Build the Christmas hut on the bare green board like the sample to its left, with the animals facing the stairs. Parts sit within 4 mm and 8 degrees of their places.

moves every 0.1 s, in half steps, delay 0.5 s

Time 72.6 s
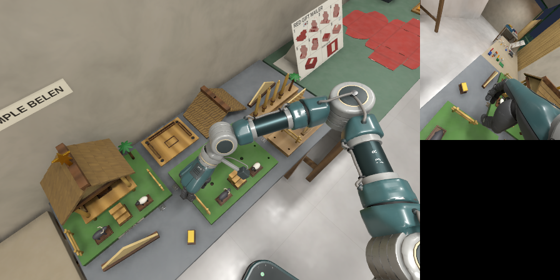C559 R488677309494600502428497431030t515524624i524569625m506570625r490540565l479538559e586615341

R500500496
hold
B501499499
B506494490
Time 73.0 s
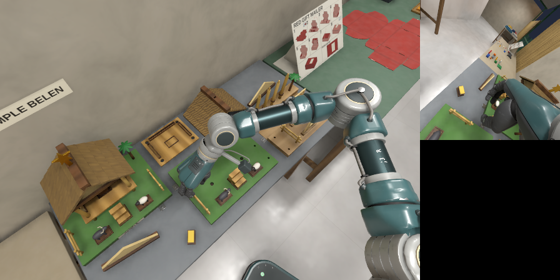C559 R488669309494600502428497431030t515524624i524569625m506570625r490540566l479538560e587611341

B515483473
B526471454
B533462441
B536459437
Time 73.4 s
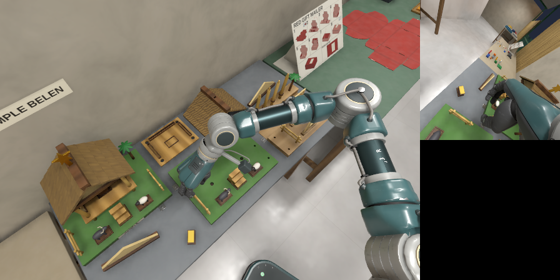C559 R488669309494600502428497431030t515524624i524569625m506570625r490540566l479538560e587611341

B534461440
B528468450
B519479466
B508492486
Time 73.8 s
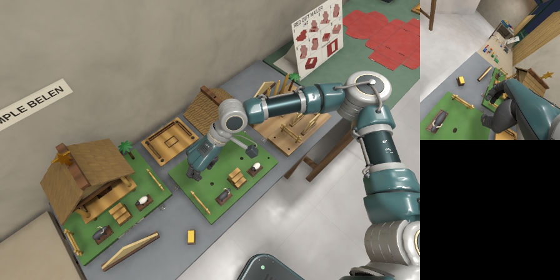C559 R495669327494600503422497438030t515524624i524569625m506570625r490540566l479538560e594611348

hold
hold
hold
hold
